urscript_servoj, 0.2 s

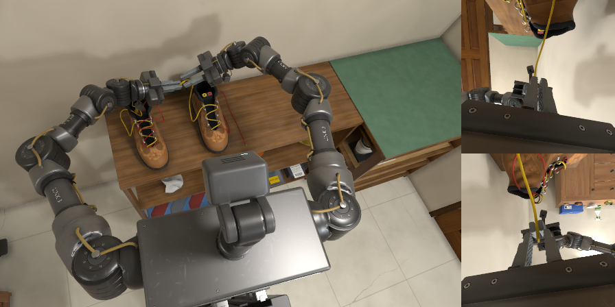R joints 84 19 -89 56 -38 49 42, 665 -8 315, -9 92 -38, -97 -16 -17, 20. L joints 71 30 -78 77 -25 25 53, 664 22 297, 20 -94 -27, 97 15 18, 4. Torso joints 840. Base. Camera -26 91 1196, 39 -19 -90, -24 -97 10
servoj([1.4628, 0.3266, -1.5520, 0.9724, -0.6699, 0.8610, 0.7375]) # right
rq_move(208) # right
servoj([1.2448, 0.5159, -1.3667, 1.3445, -0.4320, 0.4368, 0.9168]) # left
rq_move(245) # left
set_torso([0.840])
set_base([0.000, 0.000, 0.0000])

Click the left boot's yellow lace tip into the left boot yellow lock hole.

servoj([1.4612, 0.3241, -1.5518, 0.9706, -0.6687, 0.8583, 0.7374]) # right
rq_move(254) # left
set_base([0.000, 0.000, -0.0001])
